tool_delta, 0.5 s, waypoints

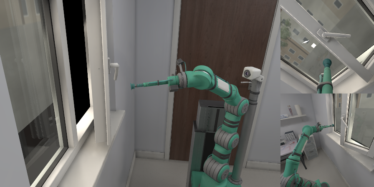R -36 360 920, -99 12 -6, 3 61 79, 40. Camera 1754, 0 39 92, 100 -1 0

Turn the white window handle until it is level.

R552592551501497513500
